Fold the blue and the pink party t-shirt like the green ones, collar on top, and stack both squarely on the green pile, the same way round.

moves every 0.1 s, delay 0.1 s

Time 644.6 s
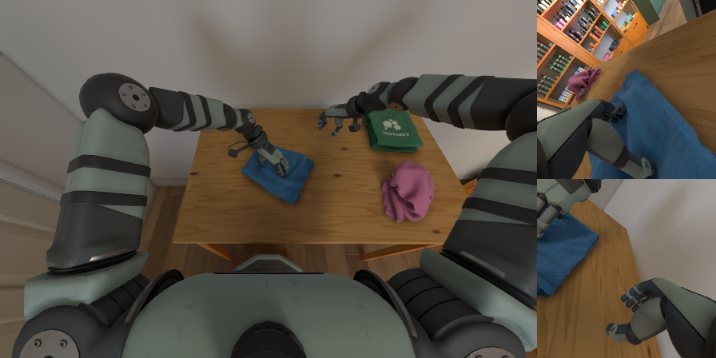C560 R554618368500600500429500570039t512513604i518565606m503565605r489565603e590537291 L502636335499600500412499547081t513507603i518411604m503411606r490410602e443545306 E500560

L501501492499515500500
L502501493500515499500
L501501494500514499500
L501501494500513500500
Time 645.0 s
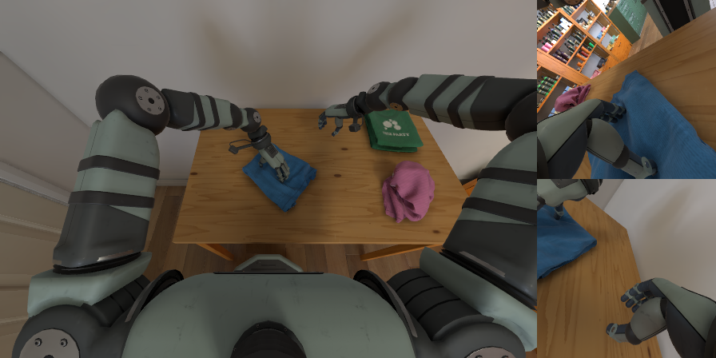C560 R554618368500600500429500570039t512513604i518565606m503565605r489565603e590537291 L503636332500600500424500565081t515508603i518411604m503410606r490410602e448546306 E500560

L501501495500513500500m500500499
L501501496500512500500t498499500
L501501496500512500500
L501501496500512500500
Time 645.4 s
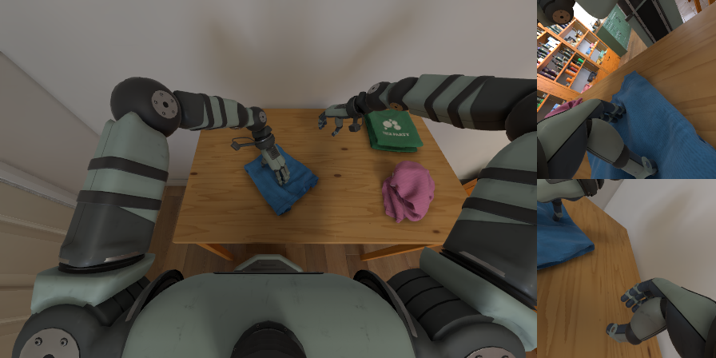C560 R554618368500600500429500570039t512513604i518565606m503565605r489565603e590537291 L503636331499600500437500578081t515508603i518411604m503410605r490410602e452546306 E500560

L500501497500511500500t497498500
L500501497500510500500
L500501498500510499500
L500501498500509499500m500500501
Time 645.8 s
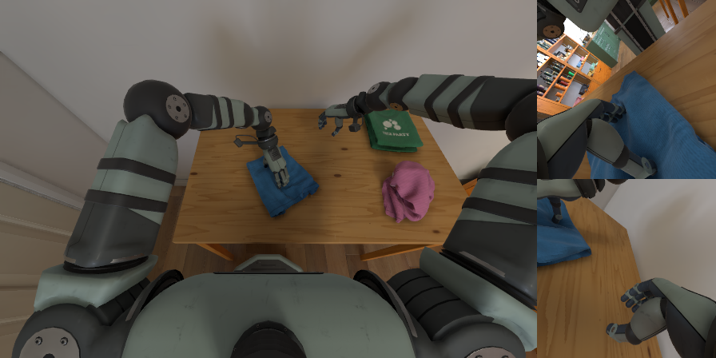C560 R554618368500600500429500570039t512513604i518565606m503565605r489565603e590537291 L503636330499600500450499586081t514507602i518411604m503410605r490410602e456547306 E500560

L500500499500508500500t497499500
L500495499500505500500m500501501
L499490499
L498486500500499500500
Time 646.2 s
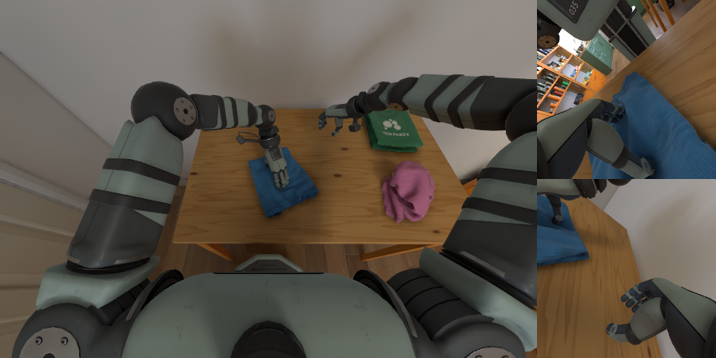C560 R554618368500600500429500570039t512513604i518565606m503565605r489565603e590537291 L504634329500600500458500591081t512506602i518411604m503410606r490410602e459548306 E500560

L498485501t500502501
L497485501500499500500t501504501
L497486501500497499500t501501502i500503501m500503500r500503500
L496488502500493499500t501500501i500502501m500502500r500502500
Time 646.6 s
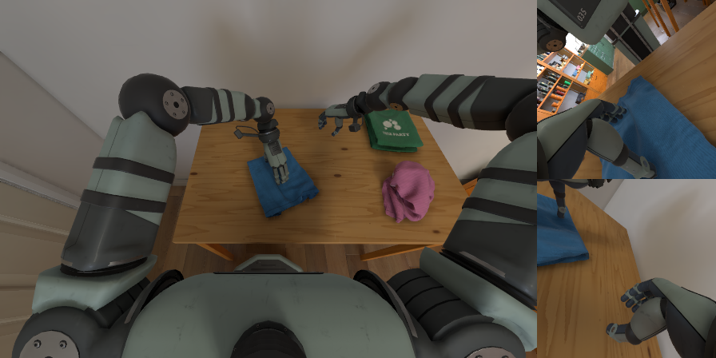C560 R554618368500600500429500570039t512513604i518565606m503565605r489565603e590537291 L503628330500600500456500590081t512509603i518411604m503411606r490410602e457544305 E500560

L495489503500490500500
L496493502500492500500
hold
hold
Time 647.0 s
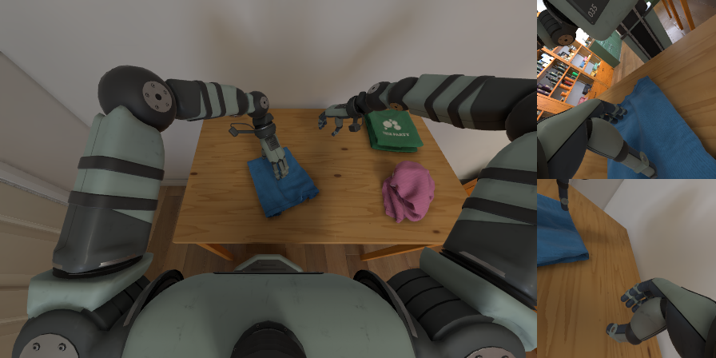C560 R554618368500600500429500570039t512513604i518565606m503565605r489565603e590537291 L502625331500600500446500584081t512509604i518413605m503413606r490412602e453541304 E500560

hold
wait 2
L498500499
hold
L498500499
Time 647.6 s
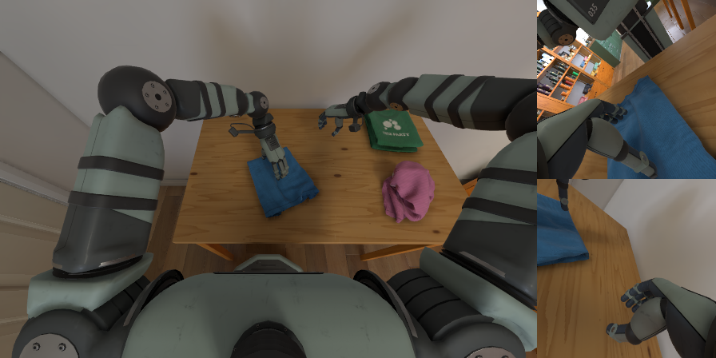C560 R554618368500600500429500570039t512513604i518565606m503565605r489565603e590537291 L502625331500600500446500584081t512509604i518414605m503413606r490412602e453541304 E500560

hold
hold
L495495502500493500500t500499500i500501500r500502500
L490491506500486500500t500496500i500504500m500504499r500505500
L485490508500483500500t500496501i500503500
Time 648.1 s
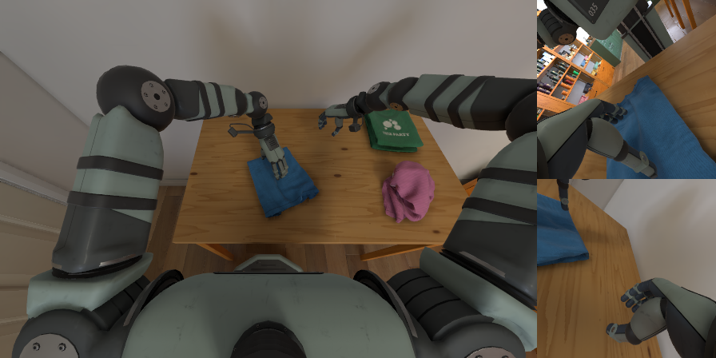C560 R554618368500600500429500570039t512513604i518565606m503565605r489565603e590537291 L501625332500600500443500582081t512508604i518414605m503413606r490413602e451541304 E500560

L483491510500483500500i500500499m500504500r499505500e475497499
L481492511500483500500m500505500r499504500
L480492512500483500500t500497500i500499498m500506500r500505500
L479493513500484500500t500502500i500495499r500504500
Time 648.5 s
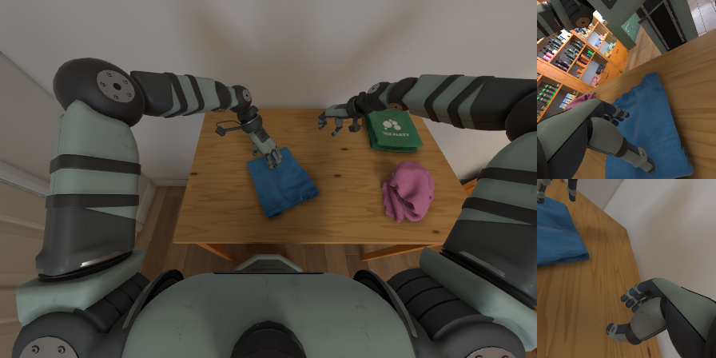C560 R554618368500600500429500570039t512513604i518565606m503565605r489565603e590537291 L495621336500600500424500565073t512504605i517421607m503418605r489419602e441538303 E500560

L478495513500485500500t500501500m500501500
L478496513500486500500t500494501i500501500m500503500r500503500
L479497513500487500500t500498499i500502499m500503500
L480498512500488500500t500496499i500505499m500505500r500504500
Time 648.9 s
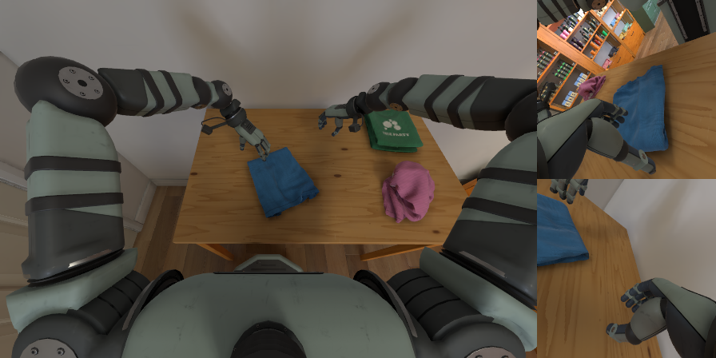C560 R554618368500600500429500570039t512513604i518565606m503565605r489565603e590537291 L486619343500600500411500546072t512504605i517417606m503422605r489423602e432537301 E500560

L482499511500490500500t500496499i500506499m500504500
L489499506500494500500t500497500i500504500
L496499501t500496500i500505500
Lt501500500i500501500
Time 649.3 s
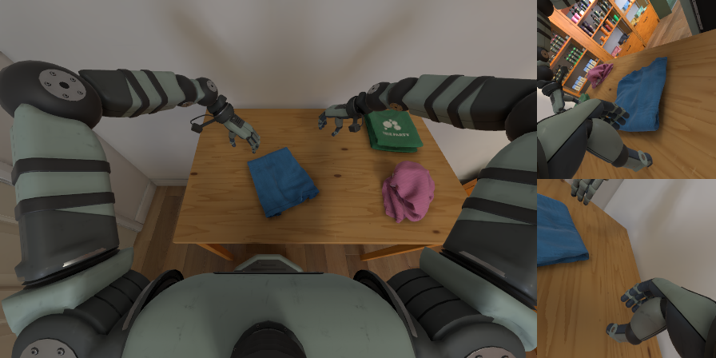C560 R554618368500600500429500570039t512513604i518565606m503565605r489565603e590537291 L479619347500600500406500533060t512498605i517424605m503427605r489427602e428538300 E500560

Lt500495500i500503500m500502500
Lt500500499m500500501
Lt499500500i500501500m500500501
Lt500493500i500505500m500501500
L501499499t500498500i500501500m500500499
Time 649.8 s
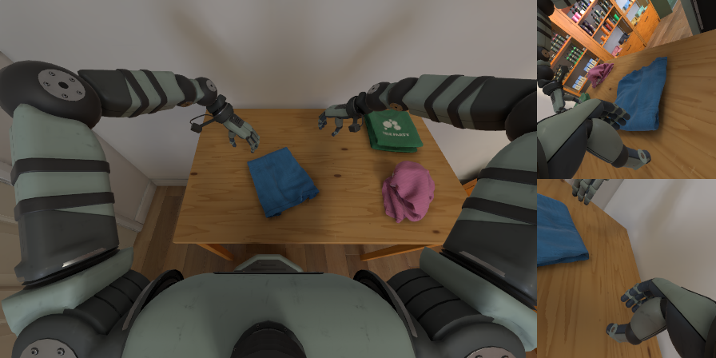C560 R554618368500600500429500570039t512513604i518565606m503565605r489565603e590537291 L479618347500600500406500533056t513495604i517427605m503428606r489427602e427538300 E500560

hold
Lt500502500m500499500
hold
hold
R495499497 L499500498500496500500r500501500
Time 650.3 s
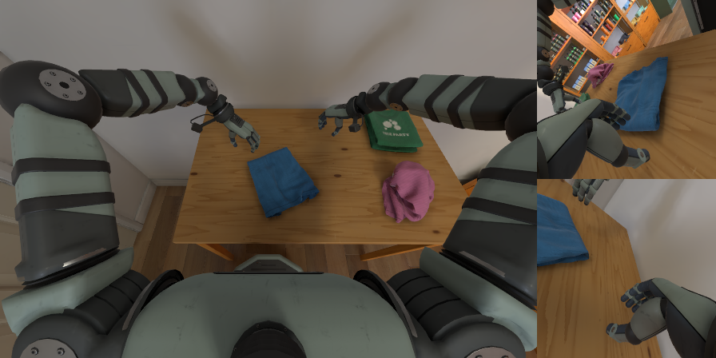C560 R554618368500600500429500570039t512513604i518565606m503565605r489565603e590537291 L479618348500600500406500533053t512493605i517428605m503428605r489427602e428538300 E500560

R491499496 L499500497500492500500
R488499495 L500499497500489501500t500499500m500501500r500501500
R487499495 L500499498500488501500i500501500r500501500
R487500495499500499500 L500499498500488500500t500496500i500502500m500501500r500501500
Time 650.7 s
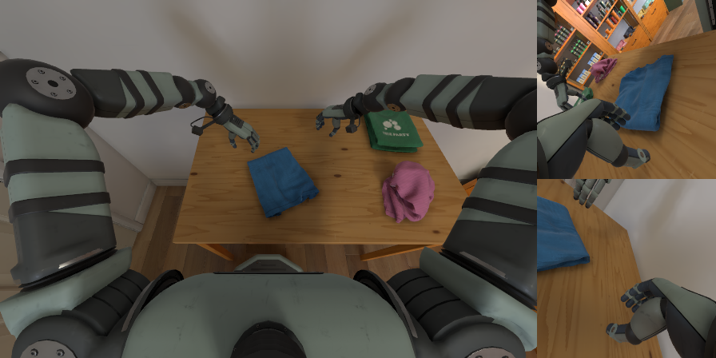C560 R551618367500600500429500570039t512513604i518565606m503565605r489565603e589536291 L479618347499600499403499524053t512494605i517428605m503428605r489428602e426537299 E500560

R487500495 L500499498500488500500t500499500i500501500m500501500r500501500
R486500494 L500500498500487501500t500497500i500502500m500501500r500501500
R486500494500499500500 L500500497500486501500t501492500i500505500m500503500r500502500
R486500495 L500500497500486501500t500499500i500501500m500501500
